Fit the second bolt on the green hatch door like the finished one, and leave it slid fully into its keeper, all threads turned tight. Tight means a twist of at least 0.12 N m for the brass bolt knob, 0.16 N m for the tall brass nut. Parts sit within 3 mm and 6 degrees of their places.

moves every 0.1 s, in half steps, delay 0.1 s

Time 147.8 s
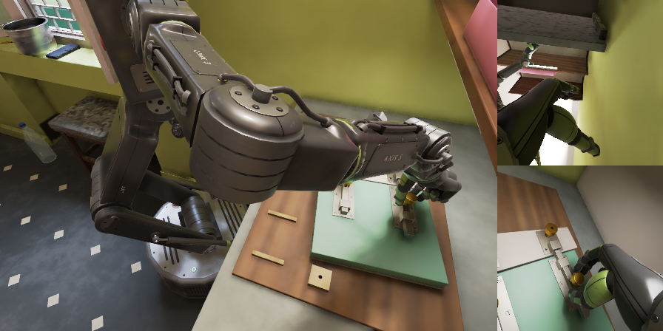C546 R586614336501600501591499542034t515522624i524571625m506571625r490541563l478540557e500540295 L466638478546428551424497564096t515512623i521394624m504394625r487393622l472396602e401608502

R499496502500436500500r500500502
R501498503500426500500l500500501
R501498503500420500500
R501500503500412500500r500499501
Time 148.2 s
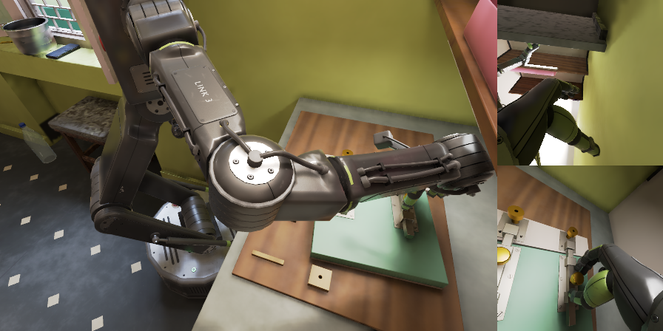C546 R586614335501600500560499580034t515522624i524571625m506571625r490541565l478540559e500558298 L466638478546428551424497564096t515512623i521394624m504394625r487393622l472396602e401608502

R501500503498404499500
R499498504498400499500
R498498503498400499500
R499496502498434499500
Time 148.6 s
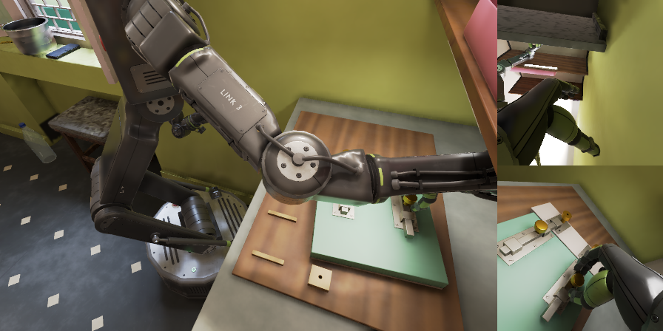C546 R587615336502600500491500600034t515522624i524571625m506571625r490540566l478540559e516568312 L466638478546428551424497564096t515512623i521394624m504394625r487393622l472396602e401608502

R498494499497476501500
hold
hold
hold
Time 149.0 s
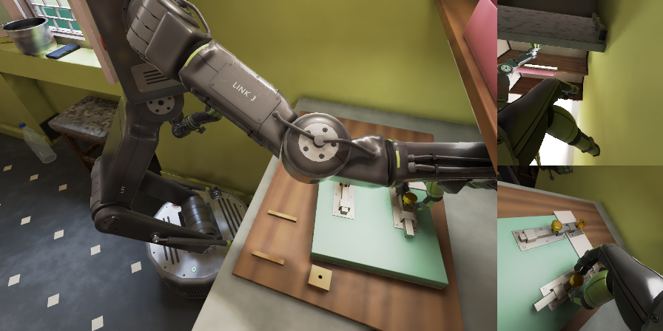C546 R586615336502600500471501596034t515522624i524571625m506571625r490540566l478540559e523566320 L467638478546428551424497564096t515512623i521394624m504394625r487393622l472396602e401608502

hold
R499498502500504500500t500504500i500495500m500495500
R499498502500506500500
R500498500500506500500t500504500i500495500m500495500
